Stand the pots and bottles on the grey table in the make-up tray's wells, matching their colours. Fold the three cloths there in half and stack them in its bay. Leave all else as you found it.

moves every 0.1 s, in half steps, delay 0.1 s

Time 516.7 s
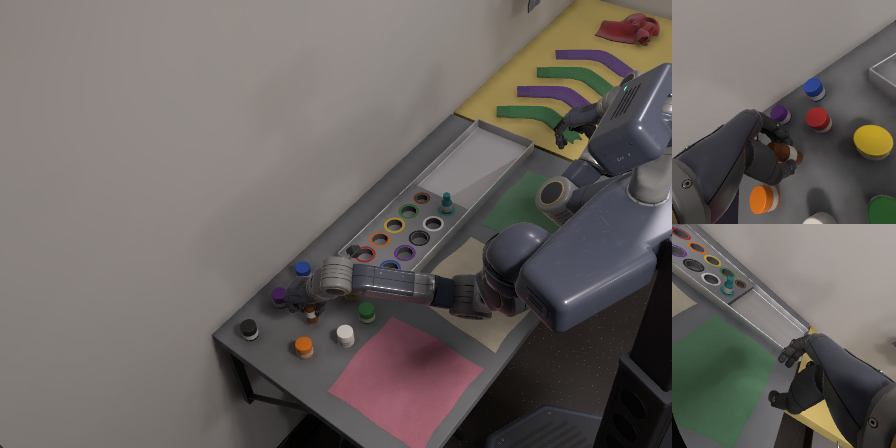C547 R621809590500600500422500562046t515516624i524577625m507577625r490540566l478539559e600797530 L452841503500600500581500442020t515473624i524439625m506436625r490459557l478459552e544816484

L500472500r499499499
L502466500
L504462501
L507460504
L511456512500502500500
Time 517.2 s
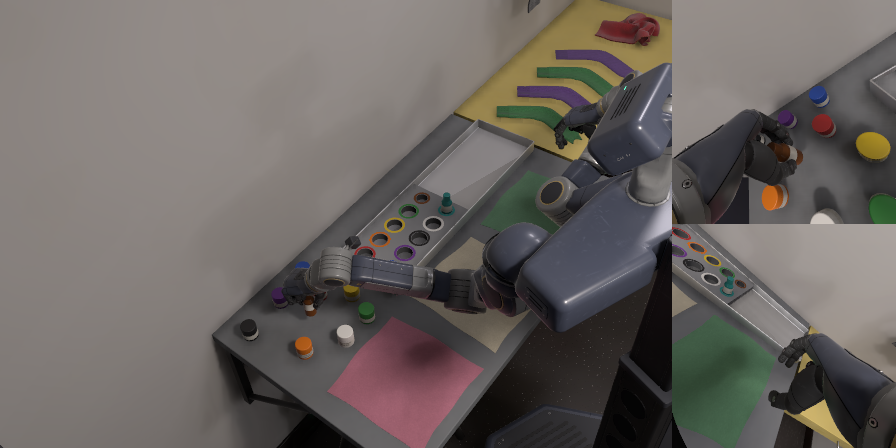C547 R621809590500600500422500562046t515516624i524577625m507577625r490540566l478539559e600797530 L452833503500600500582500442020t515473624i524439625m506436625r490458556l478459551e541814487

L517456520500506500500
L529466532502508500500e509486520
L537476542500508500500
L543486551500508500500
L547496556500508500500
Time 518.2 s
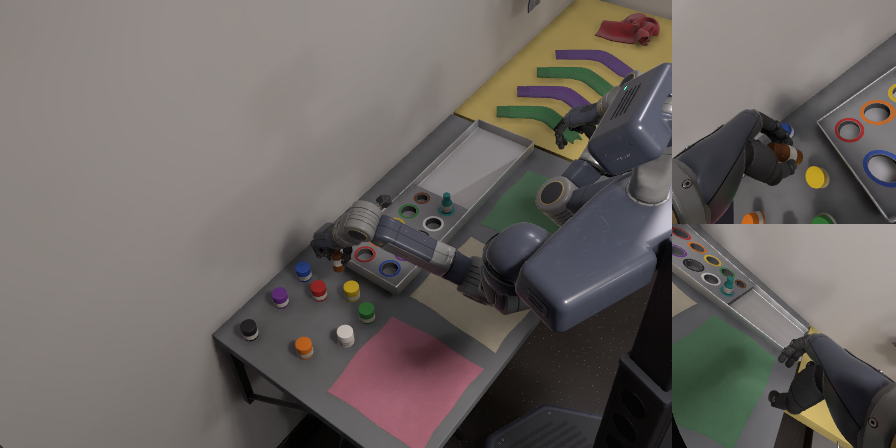C547 R622809590500600500422500562046t515516624i524577625m507577625r490540566l478539559e600797530 L472823528500600500573500431020t515473624i524439625m506436625r490458556l478459551e551812491

L561500572500512500500
L561498573500512500500
L561498573500512500500
L561498573502512500500
L561500573502512500500
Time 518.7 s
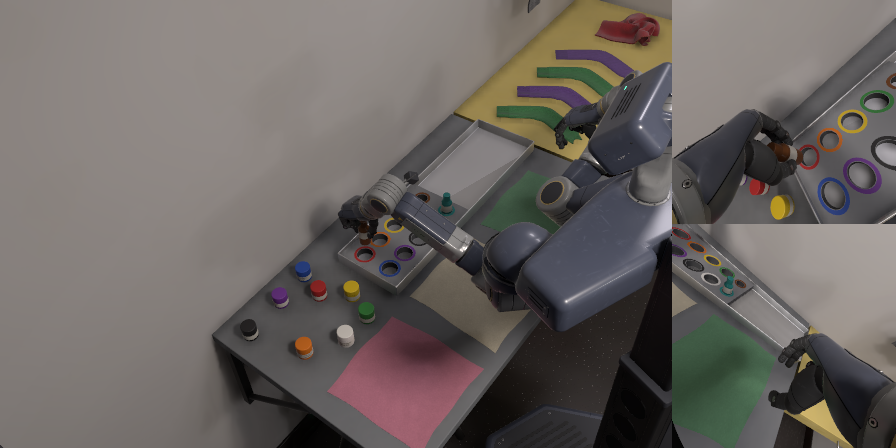C547 R622810590500600500422500562046t515516624i524577625m507577625r490540566l478539559e600797530 L489823548500600500564500423020t515473624i524439625m506436625r490458556l478459551e560811493

L559500572500510502500
L556498569500510500500e521482518
L555498565502510500500
L555498563502510500500
L550498560500510500500
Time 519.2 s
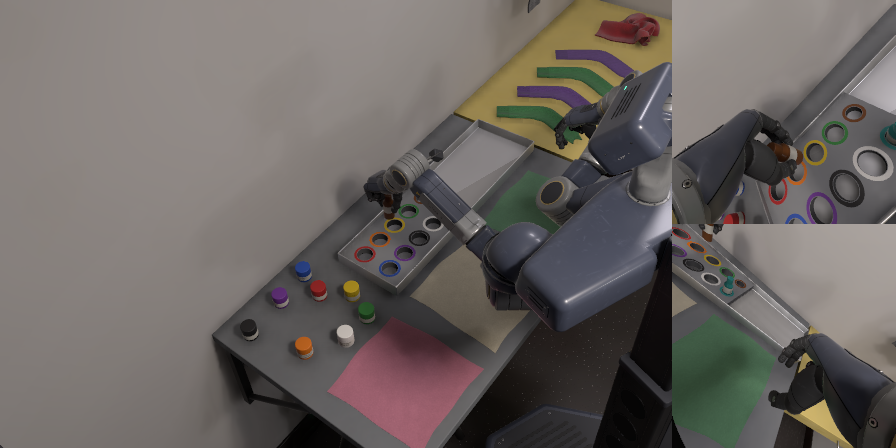C547 R622810590500600500422500562046t515516624i524577625m507577625r490540566l478539559e600797530 L505823568501600500556500417020t515473624i524439625m506436625r490458556l478459551e565808496

L549498556500510500500
L544500553502508500500
L541500548502506500500
L537500542502504501500
L534502539
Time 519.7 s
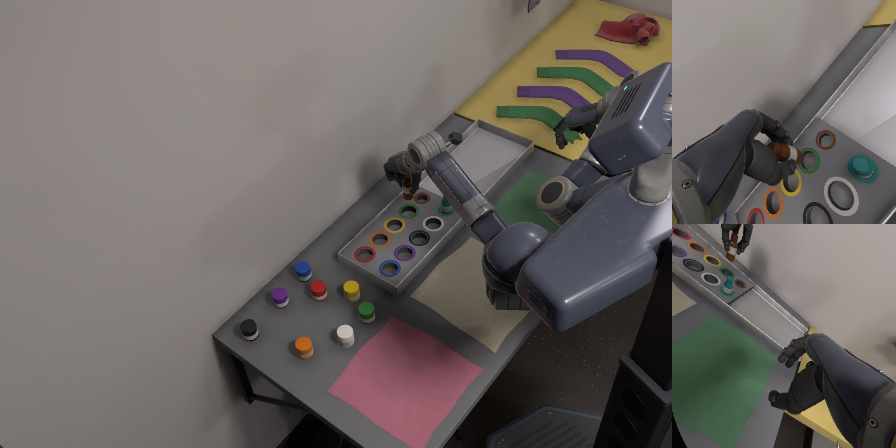C547 R622810590500600500422500562046t515516624i524577625m507577625r490540566l478539559e600797530 L518823584501600500549500413020t515473624i524439625m506436625r490458556l478459551e567803500

L529508534
L526514529
L519518520
L514520513
L508522506
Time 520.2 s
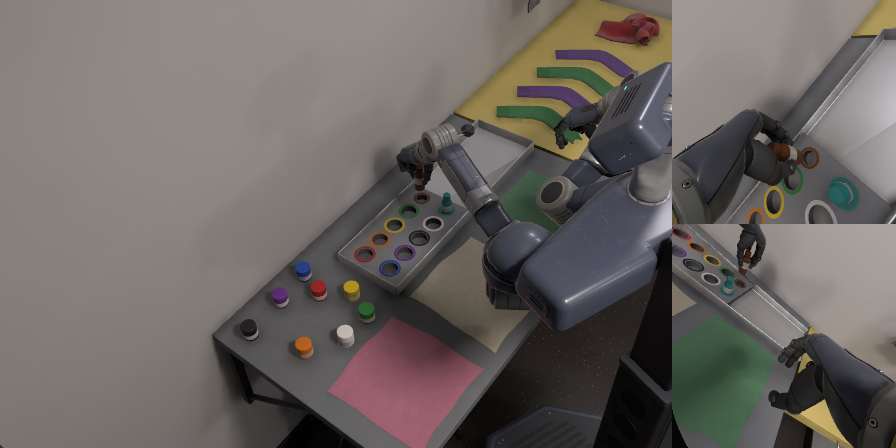C547 R622810590500600500422500562046t515516624i524577625m507577625r490540566l478539559e600797530 L525826593500600501548501412020t515473624i524439625m506436625r490458556l478459551e568800502

L505520503
L502518500
L500516498
L500514498e502498501
L500512498
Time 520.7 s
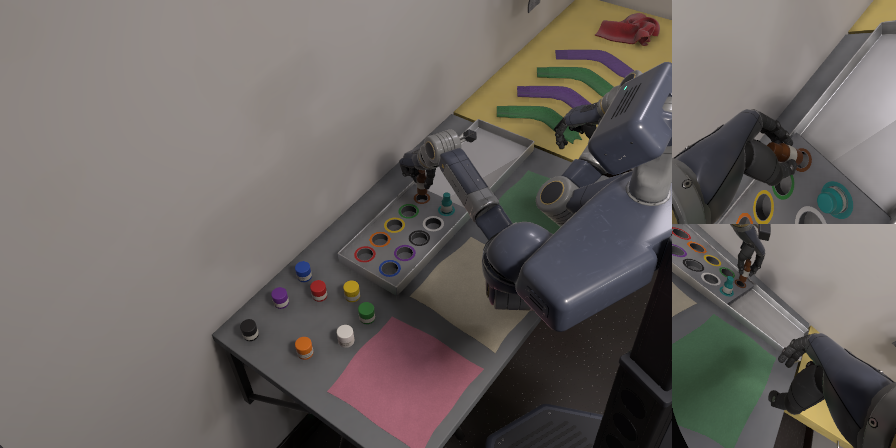C547 R622810590500600500422500562046t515516624i524577625m507577625r490540566l478539559e600797530 L527832595500600501548501412020t515473624i524439625m506436625r490458556l478459551e567801502

L501506498
L499502496
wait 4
L499498496
hold
hold
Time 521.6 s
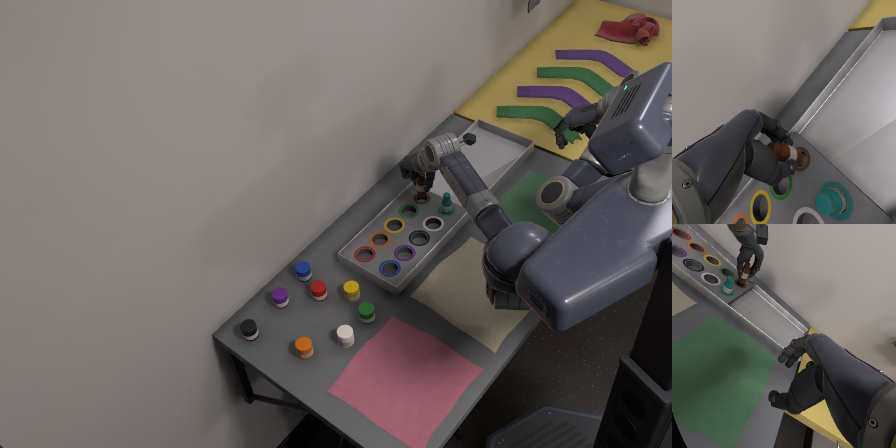C547 R622810590500600500422500562046t515516624i524577625m507577625r490540566l478539559e600797530 L526834595500600501548501412020t515473624i524439625m506436625r490458556l478459551e568801501

hold
L500500498498500500500
L498502499
L497504497498500499500
L499506496
L500508498
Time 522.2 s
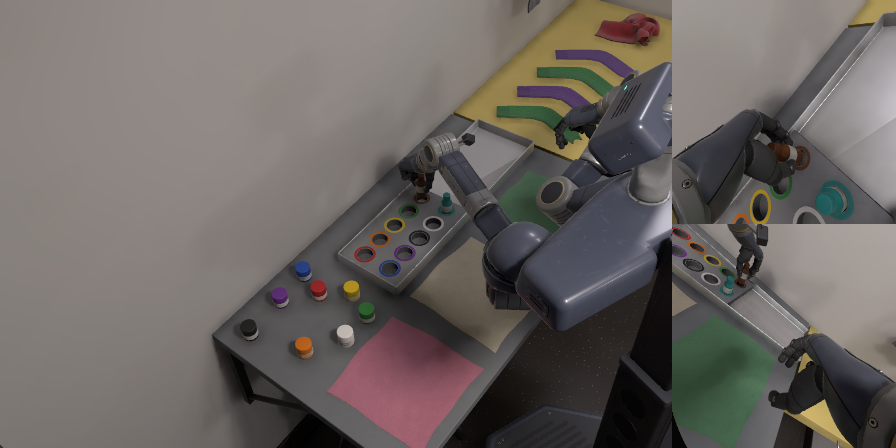C547 R622810590500600500422500562046t515516624i524577625m507577625r490540566l478539559e600797530 L526835595500600499548499412020t515473624i524439625m506436625r490458556l478459551e567801502

L501508498
L501510498
L500512498
L499512496
L499512496
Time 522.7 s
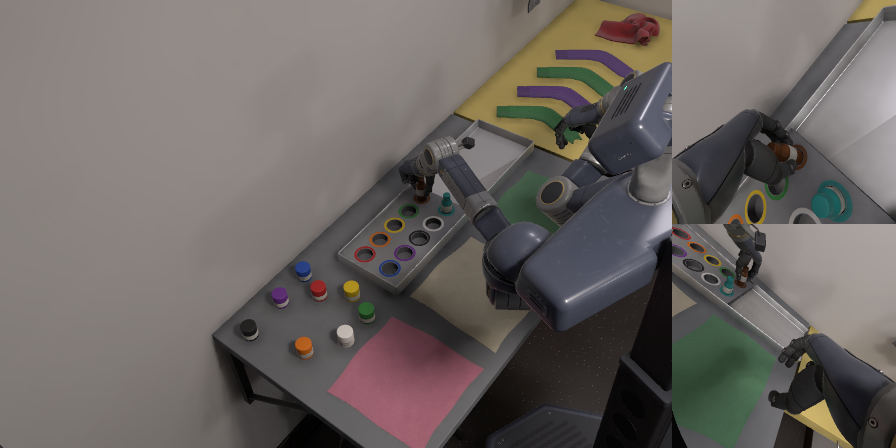C547 R622810590500600500422500562046t515516624i524577625m507577625r490540566l478539559e600797530 L526839595500600499548499412020t515473624i524439625m506436625r490458556l478459551e567801501

L501514498
L500512498
L500510498i499508498m499508497r500499499
L500508498
L499504496
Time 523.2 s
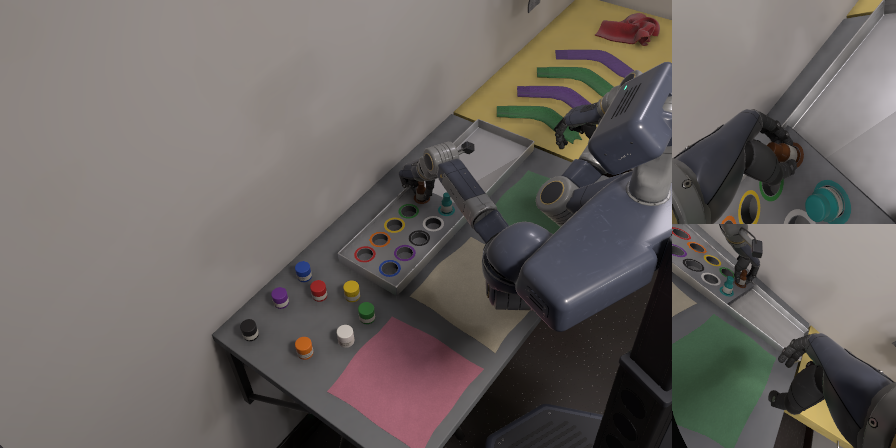C547 R622810590500600500422500562046t515516624i524577625m507577625r490540566l478539559e600797530 L526842595501600499548499412020t515473624i524439626m506436625r490458556l478459551e567803500

L499502496
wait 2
Lt501489497i499506498m500506498
Lt500496499i500502499m500502499
Lt500501500i500499500m500499500
Lt500502500i500498500m500498500
Lt500503500i500496500m500496500
Lt500504500i500496500m500496500
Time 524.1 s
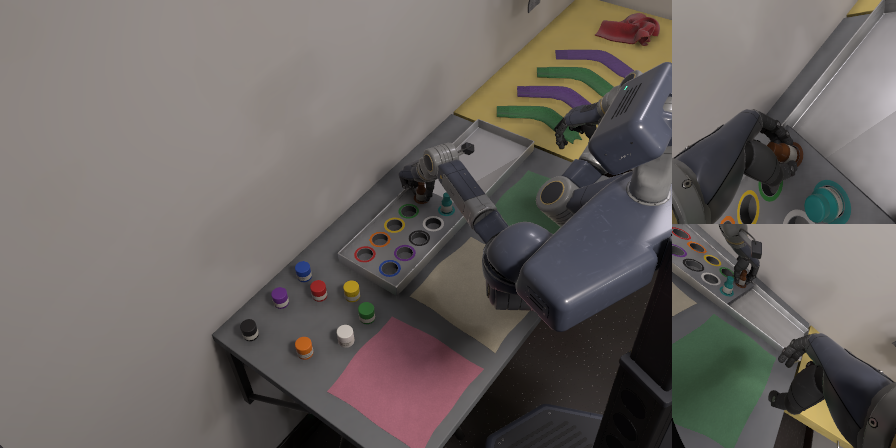C547 R622810590500600500422500562046t515516624i524577625m507577625r490540566l478539559e600797530 L526843595501600499548499412024t515475624i525437626m506435625r490457556l478459551e566803500

Lt500511500i499485500m500489500r500502504l500500503
Lt500507500i499487500m500490500r500501504l500501503
Lr500502507l501502506
L501498498l500501504
Lr500500504l500500503
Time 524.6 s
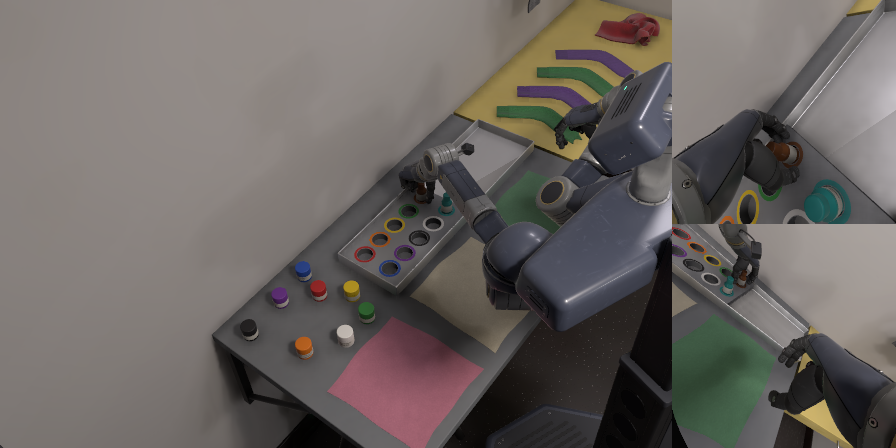C547 R622810590500600500422500562046t515516624i524577625m507577625r490540566l478539559e600797530 L526843595501600499548499412045t515483624i524423626m506423625r490459561l478460555e566803500

Lr500500502l500500502
Lm501500500r500500502
Li500501500r500500502
Lr500500502l501500501
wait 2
L500492498l500501501
L500484498
